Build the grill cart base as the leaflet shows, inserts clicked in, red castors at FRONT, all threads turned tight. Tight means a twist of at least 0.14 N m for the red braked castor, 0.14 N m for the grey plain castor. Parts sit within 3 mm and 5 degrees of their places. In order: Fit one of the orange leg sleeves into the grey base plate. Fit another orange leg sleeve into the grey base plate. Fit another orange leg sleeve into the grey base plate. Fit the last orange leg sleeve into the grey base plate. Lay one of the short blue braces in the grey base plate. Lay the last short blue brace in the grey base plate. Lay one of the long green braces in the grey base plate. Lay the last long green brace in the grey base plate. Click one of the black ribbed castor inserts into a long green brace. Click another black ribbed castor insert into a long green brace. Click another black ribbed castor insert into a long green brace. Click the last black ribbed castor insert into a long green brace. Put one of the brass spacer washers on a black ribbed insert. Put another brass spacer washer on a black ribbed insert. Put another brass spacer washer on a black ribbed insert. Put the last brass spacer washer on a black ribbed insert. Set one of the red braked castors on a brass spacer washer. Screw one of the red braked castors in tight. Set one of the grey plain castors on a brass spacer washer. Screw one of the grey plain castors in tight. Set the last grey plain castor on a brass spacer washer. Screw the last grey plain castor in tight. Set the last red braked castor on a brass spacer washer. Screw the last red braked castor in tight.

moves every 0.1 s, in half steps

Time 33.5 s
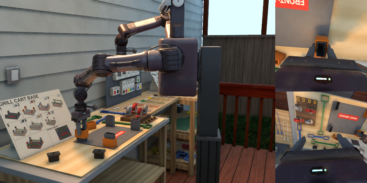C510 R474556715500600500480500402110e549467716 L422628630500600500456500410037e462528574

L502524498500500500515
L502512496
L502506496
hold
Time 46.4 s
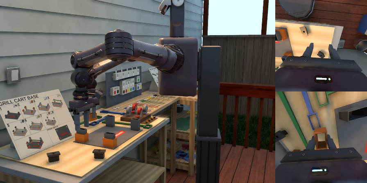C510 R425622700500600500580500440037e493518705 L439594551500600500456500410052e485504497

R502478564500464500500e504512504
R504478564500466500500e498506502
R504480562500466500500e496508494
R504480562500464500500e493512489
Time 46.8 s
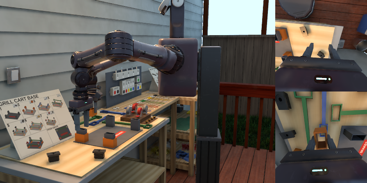C510 R424617716500600500595500467037e494519707 L439594551500600500456500410052e485504497

R504480562500464500500e491514483
R504480562502464500500e485514479
R506482559502464500500
R509482545500464502500
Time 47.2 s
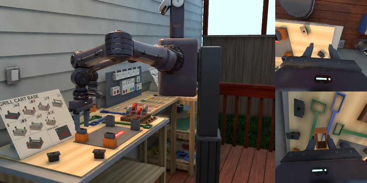C510 R424614728500600500600500491037e493521705 L439594551500600500456500410052e485504497

R514484531500466502500
R523488516500466500500
R528490500500464500500e517492521
R533494482500464500500e526484534
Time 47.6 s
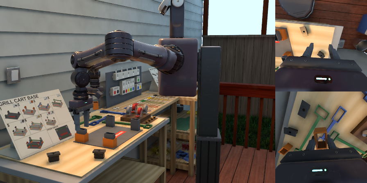C510 R427611734500600500598500519037e496517710 L439594551500600500456500410052e485504497

R538496466500466500500e534480534
R541496455500466500500e534478532
R542496447498466500500e534486530
R544498445498466498500e526498524
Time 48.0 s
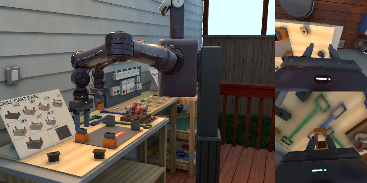C510 R436610725500600500588500548037e506512719 L439594551500600500456500410052e485505497

R542498445500464500500
R542500445500464500500
R542498445500466500500
R542498447498466500500
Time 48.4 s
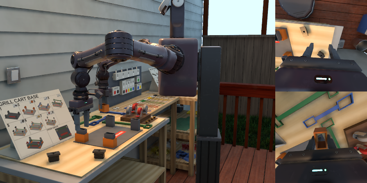C510 R444610713500600500572500570037e512510724 L439594551500600500456500410052e485504497

R542498447498466500500
R540498449500466500500
R537498450500468500500
R528504464500476498500
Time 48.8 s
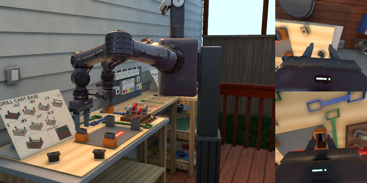C510 R452610702500600500554500584037e516509726 L439594551500600500456500410052e485504497

R517508479500486498500
R511506489498492500500
R506504494
R504500498
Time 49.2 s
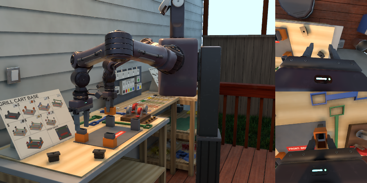C510 R455612698500600499544501590037e516510726 L439594551500600500456500410052e485504497

hold
hold
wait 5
R502498498
hold
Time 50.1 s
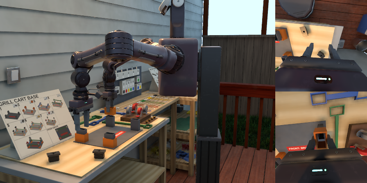C510 R455611698500600499545501589037e516510726 L439594551500600500456500410052e485504497

hold
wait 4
R500502500502498500500
R498506500502496500500
R500510500502498500500
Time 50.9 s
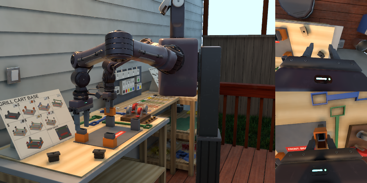C510 R455613698500600500543500590037e515510726 L439594551500600500456500410052e485504497

R502512500
R502516500
R502520500
R502532500
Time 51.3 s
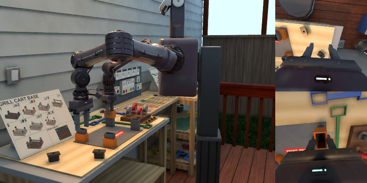C510 R455617698500600500543499590037e514512725 L439594551500600500456500410052e485504497

R502544500
R502552500e481520489
R502552500
R502540500
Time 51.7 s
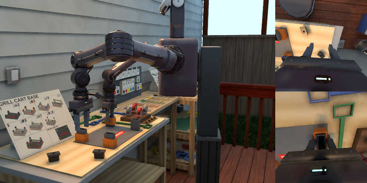C510 R455629698501600501543499590037e511516723 L439594551500600500456500410052e485504497

R502526500500500500515
R502512500
R502506500
hold
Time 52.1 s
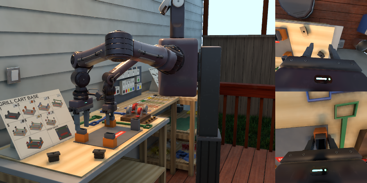C510 R455632698501600501543499590050e510518723 L439594551500600500456500410052e485504497

hold
hold
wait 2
R502474500
R502448500
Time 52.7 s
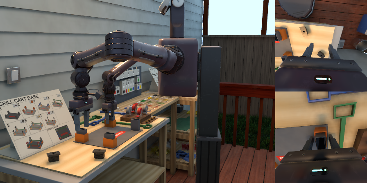C510 R455628698500600500543499590052e510517723 L439594551500600500456500410052e485504497

R502428498
R504418500
R502406500
R502400500500500500500
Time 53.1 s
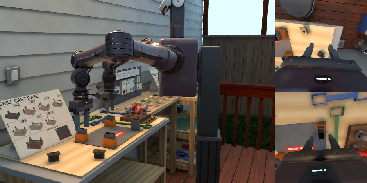C510 R455609698500600501543499590052e516510726 L439594551500600500456500410052e485504497

R500398500
R498400502500498500500
R491400509502496502500e511450493
R483402519502492506500e511444489
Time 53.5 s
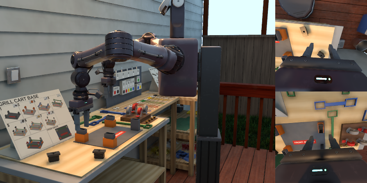C510 R453586699498600501541500591052e520500727 L439594551500600500456500410052e485504497

R472406526503488508500e507446484
R466412536505486510500e505450482
R457420543505482514500e505460484
R455430545505480514500
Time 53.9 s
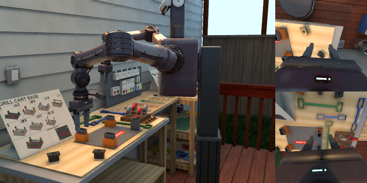C510 R444568708488599504529500596052e524490724 L439594551500600500456500410052e485504497

R464452536503486512500
R476474522501490508500
R489488511502494504500
hold
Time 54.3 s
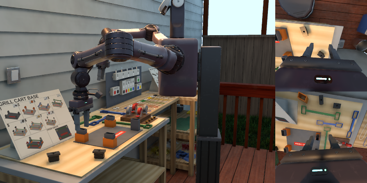C510 R439562712483599504523500597052e524488723 L439594551500600500456500410052e485504497

hold
hold
hold
B500500501
B499499506
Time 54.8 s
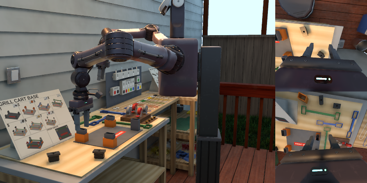C510 R439562712483598504523500597052e524488723 L439594551500600500456500410052e485504497

R502500500 B498497515
B497495527
B495493538
B494491547
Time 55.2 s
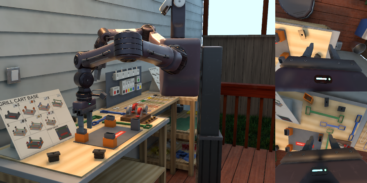C510 R433563704483598503515500599052e517488722 L445594544500600500463500407052e496504493

B493489555
B492488563
B491487569
B491486572
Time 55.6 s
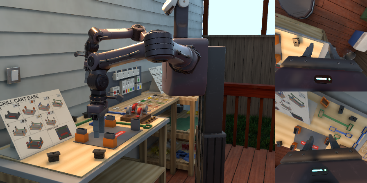C510 R420562682483598500496500600052e499488716 L463594527500600500482500402052e522504487

B491486575
B491486576
B491485576
B491486574
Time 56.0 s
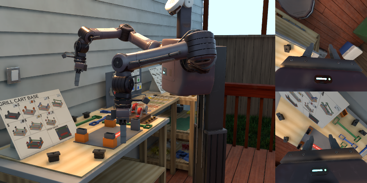C510 R411562653483599496473500596052e480488704 L489594512500600500505500400052e556504487

B491487570
B492488563
B493489557
B494491549
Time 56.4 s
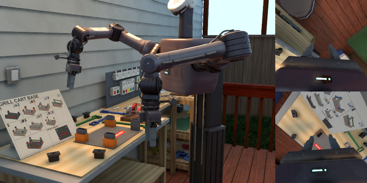C510 R409562629484598493456500590052e466488690 L511594505500600500523500403052e584504493

B495492539
B496494529
B497497519
B499499508
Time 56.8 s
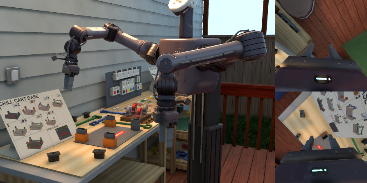C510 R410562615485599491446500584052e460488683 L525594503500600500534500406052e597504498

hold
hold
hold
hold
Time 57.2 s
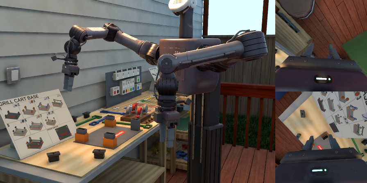C510 R409563614485599491446500584052e460488683 L526594503500600500534500406052e597504498

hold
hold
hold
hold
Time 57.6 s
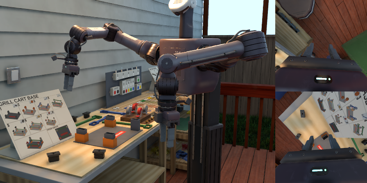C510 R410562614485598491446500584052e460488683 L526594503500600500534500406052e597504498

R485500519500498502510
R467498540498496502500
R450498559498496502500
R437498570498496504500
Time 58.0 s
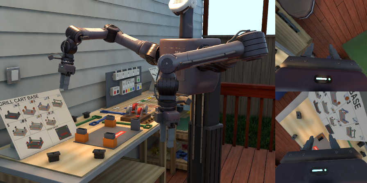C510 R401562623484598489443500582056e461489686 L526594503500600500534500406052e597504498

R433496574496494506500
R435496576496494506500
R439496578498494506500e501504508
R442498580498494506500
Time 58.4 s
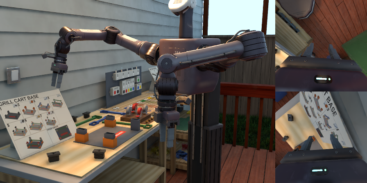C510 R387562638482597486440500580062e461492691 L526594503500600500534500406052e597504498

R450496585496494506500e497516512
R458498591496494504500e499522516
R468498594498494504500
R477498597498494506500
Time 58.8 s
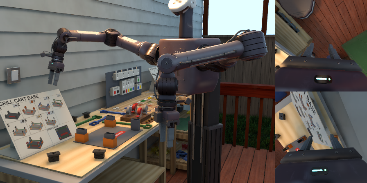C510 R376562661479596482436500577062e462495696 L526594503500600500534500406052e597504498

R485496597498494506500e506522526
R491498600498494504500
R493506598496494504500
R494516594496494506500
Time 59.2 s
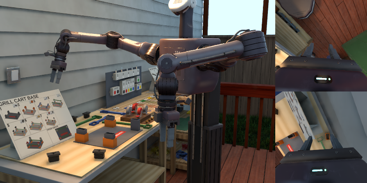C510 R374563683477595478432501573062e464500702 L526594503500600500534500406052e597504498

R495542580498496504500
R498566560500498502500e494540506
R500584534500498502500e493550508
R501594516e495548508
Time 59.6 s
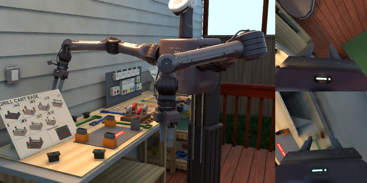C510 R372579694476594476430500572062e464508705 L526594503500600500534500406052e597504498

R504598504e496544502
R506598500e496542500
R504596498
R504596498
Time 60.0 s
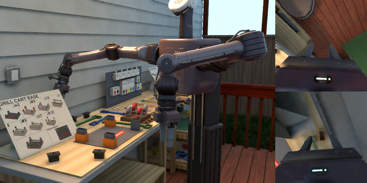C510 R372599695476594476431500572062e463517706 L526594503500600500534500406052e597504498

R504596498
R504592498
R502570498
R502544498
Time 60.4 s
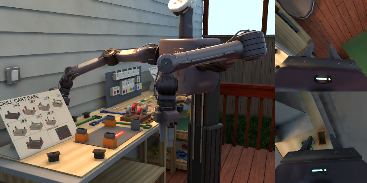C510 R372620695476594476431500572062e461525702 L525594503500600500534500406052e597504498

R504524500
R504510500
R504502500
hold
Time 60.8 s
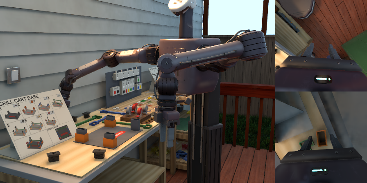C510 R372623695476594476431500572062e461527701 L526594503500600500534500406052e597504498

hold
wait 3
R506494498
hold
hold
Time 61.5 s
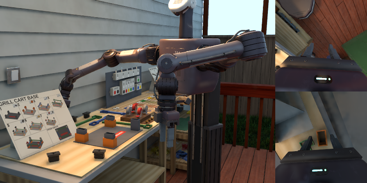C510 R373623695476594476431500572062e461527702 L526594503500600500534500406052e597504498

hold
R500504496500496500500
R498514496500492500500
R498526498
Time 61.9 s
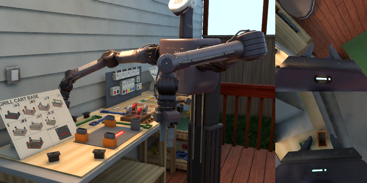C510 R372625694476594475428500570062e460528699 L526594503500600500534500406052e597504498

R502534498
R504528498
R504516500500500502469
R504508500
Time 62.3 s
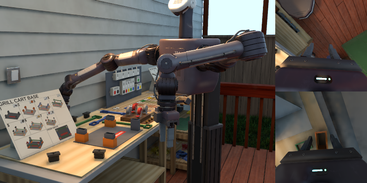C510 R372631694477594475428500569062e459533696 L525594503500600500534500406052e597504498

R504502500
hold
hold
hold
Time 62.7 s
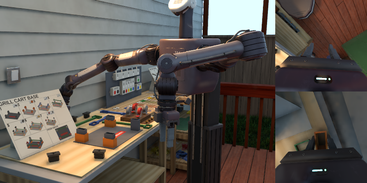C510 R372632694476594475428500569038e459533696 L526594503500600500534500406052e597504498

hold
hold
R504498498500500500494
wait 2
R504472498
R504446498
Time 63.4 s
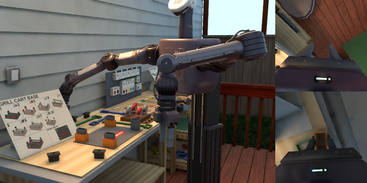C510 R372628694476594475428500569037e459532697 L525594503500600500534500406052e597504498

R504420500
R506402500
R506394500
R504394498
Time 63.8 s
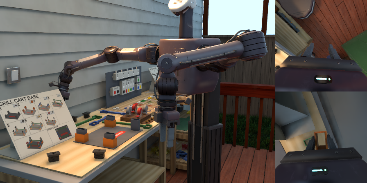C510 R372607694476594475428500569037e462521704 L526594503500600500534500406052e597504498

R502396498
R502396500
R504396498
R504396498
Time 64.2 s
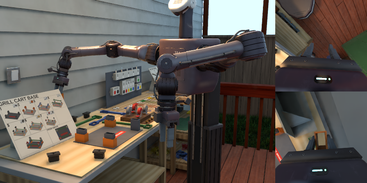C510 R372585694476594475428500569037e463513706 L525594503500600500534500406052e597504498

R504396494
R505398486
R507408462500506500500
R508426438502510500500
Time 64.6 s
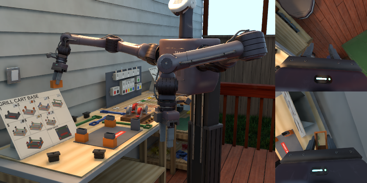C510 R372564688475594476430500572037e463506703 L526594503500600500534500406052e597504498

R511452419502512500500
R512476405500514500500e500488496
R513490401498516500500
R515496401498516500500
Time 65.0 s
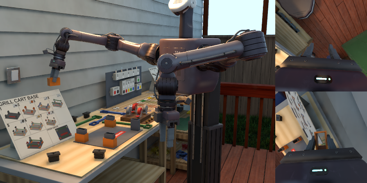C510 R374559670473594479437500578037e464503703 L526594503500600500534500406052e597504498

R521500401500516500500
R529498402500516500500
R538496406500516500500e493486480
R548498413500516500500e495478480
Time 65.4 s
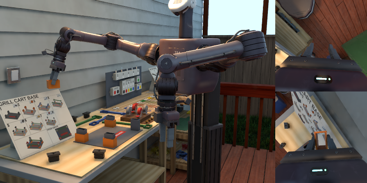C510 R381559646471594483449499586037e462502699 L525594503500600500534500406052e597504498

R556496416498516500500
R563498420498516500500
R567498424500516500500e495478478
R569498428500516500500e496472472
